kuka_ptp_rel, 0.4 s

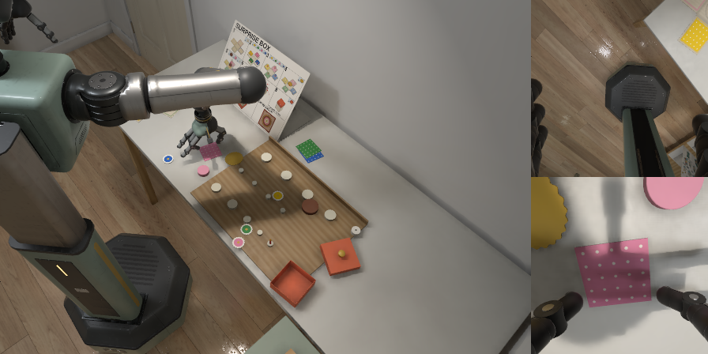R joints 85 75 -121 119 -58 -18 12, 346 -384 38, 0 0 -100, -46 89 0, 62, tips 0 -41 139, 23 101 130, 0 39 141, -23 102 129. L joints 131 39 -108 118 -84 32 -105, 449 183 396, 0 0 -100, 0 -100 0, 126, tips 0 76 145, 23 -74 147, 0 -74 147, -23 -74 147. Torso joints 808. Base. Camera -633 -684 1252, 57 5 -82, 9 -100 1

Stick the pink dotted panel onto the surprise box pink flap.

R: PTP_REL {A1 0.00, A2 0.39, A3 0.02, A4 0.06, A5 -0.01, A6 0.01, A7 -0.33}
R: GRIP(61.9)
